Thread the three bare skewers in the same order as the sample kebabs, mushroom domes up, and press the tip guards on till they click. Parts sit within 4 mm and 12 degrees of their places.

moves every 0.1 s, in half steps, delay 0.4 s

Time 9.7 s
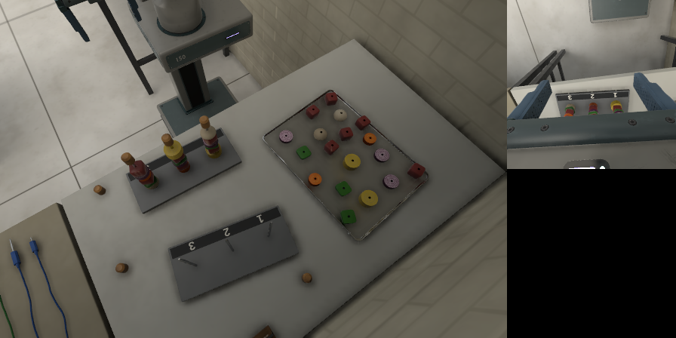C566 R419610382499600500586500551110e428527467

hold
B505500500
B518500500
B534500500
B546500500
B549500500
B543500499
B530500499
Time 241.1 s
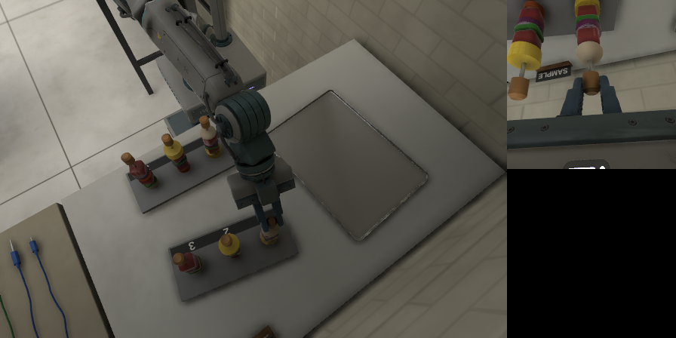C566 R507639277522579443593500536021e443588382

R500502500502500501509
hold
R501498498500500500509
R501494498500500500500
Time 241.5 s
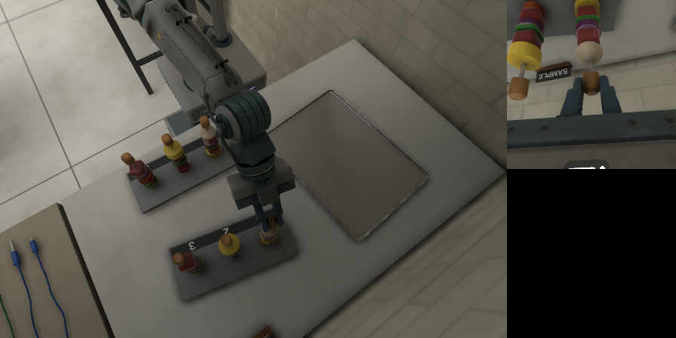C566 R507639276522579444593500536021e443588382

R501492498500500500509
hold
R500494500498500499509
hold
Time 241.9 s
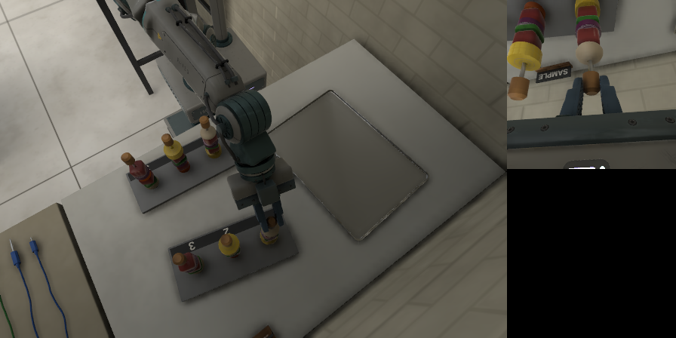C566 R507639277522580444593500536021e443588382

R500498500500500500519
hold
R500498500500500500519
R499486502
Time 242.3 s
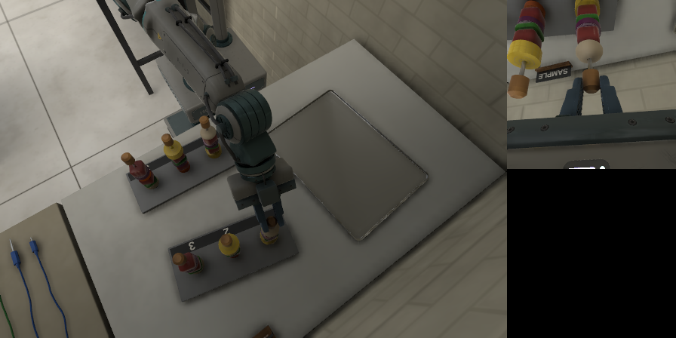C566 R507638276522580444593500536022e443588382

R500468504
R495442513
R491418520
R489408528e498486524
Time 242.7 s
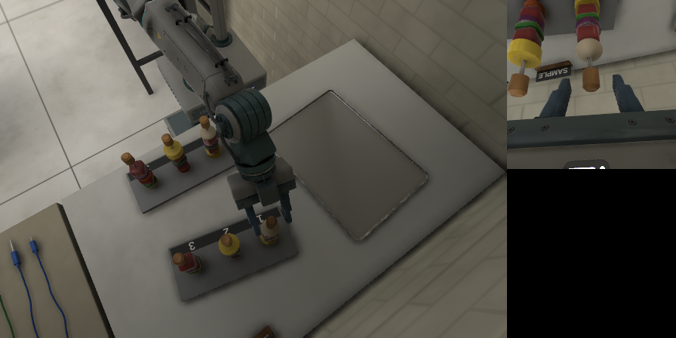C566 R507638276522580444593500536060e443588382

R491414529e499488522
R491436520e501492514
R496456511
R499480502
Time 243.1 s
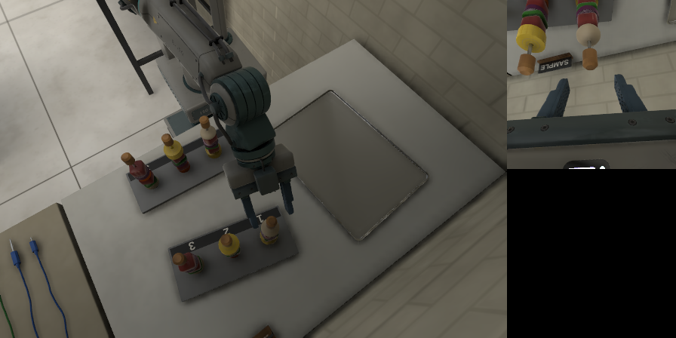C566 R506626279522580444593500536060e444586385

R500494500
hold
R500500500
hold
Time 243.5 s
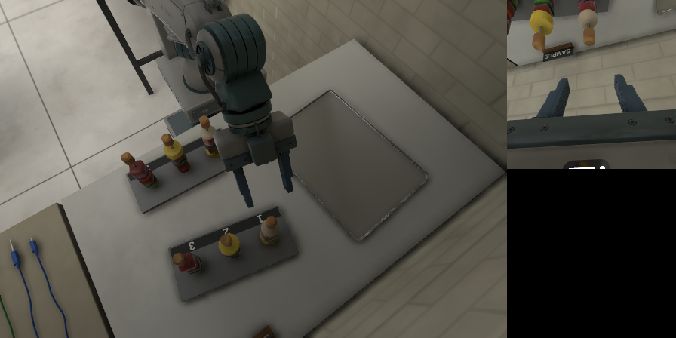C566 R504611283522580444593500536060e444584389

hold
hold
hold
hold
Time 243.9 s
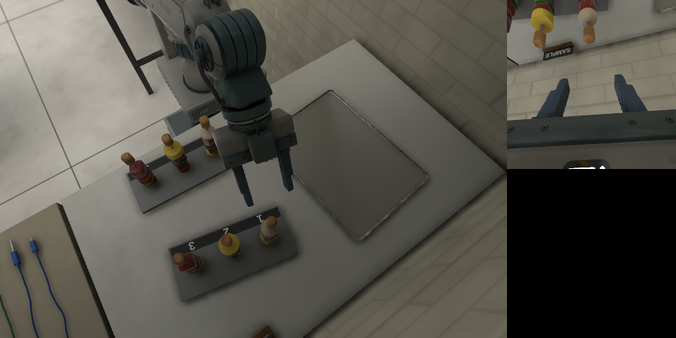C566 R504610283522580444593500536060e444584388

hold
hold
hold
hold
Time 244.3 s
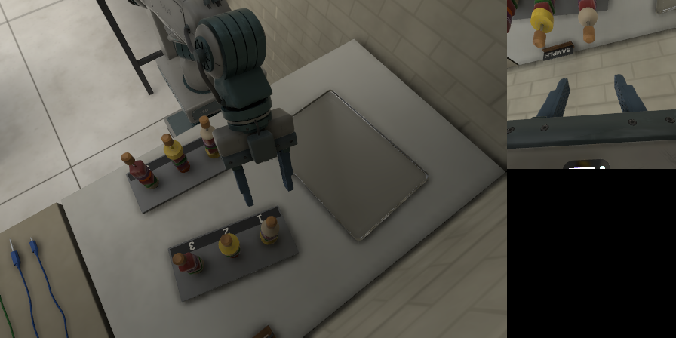C566 R504610283522580444593500536060e444584388

done
